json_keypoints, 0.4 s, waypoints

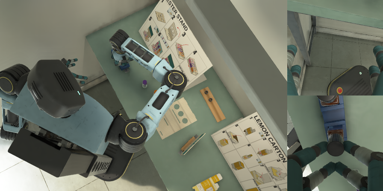R 414 0 903, -3 -2 -100, 71 -70 -1, 18, tips 18 -16 130, 19 18 131, -19 5 127, -19 -5 127. L 290 211 801, 54 -54 -64, -55 -81 21, 112, tips 19 66 131, 19 -66 131, -19 -66 131, -19 66 131. Base. Camera 5 -304 2177, 22 10 -97, 43 -90 0
{"right": {"points": [418.2, 1.6, 1023.0, 400.7, 13.0, 903.3, 427.7, -13.6, 902.8], "thumb": [18.1, -16.1, 130.1], "index": [18.6, 18.0, 130.7], "middle": [-18.6, 5.4, 126.6], "ring": [-18.6, -5.5, 126.7]}, "left": {"points": [225.0, 275.2, 878.5, 254.0, 157.4, 815.2, 326.7, 263.7, 787.6], "thumb": [18.6, 66.1, 131.0], "index": [18.6, -66.1, 131.0], "middle": [-18.6, -66.1, 131.0], "ring": [-18.6, 66.1, 131.0]}, "base": [0.0, 0.0, 0.000]}

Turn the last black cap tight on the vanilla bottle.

{"right": {"points": [412.8, 15.1, 1022.3, 412.6, 28.6, 902.6, 406.4, 6.7, 902.3], "thumb": [18.4, -2.8, 125.0], "index": [18.6, -4.0, 121.2], "middle": [-18.6, -2.5, 122.2], "ring": [-18.6, 2.3, 122.4]}, "left": {"points": [224.9, 275.1, 878.6, 253.9, 157.3, 815.2, 326.5, 263.6, 787.7]}, "base": [-0.1, 0.1, 0.000]}
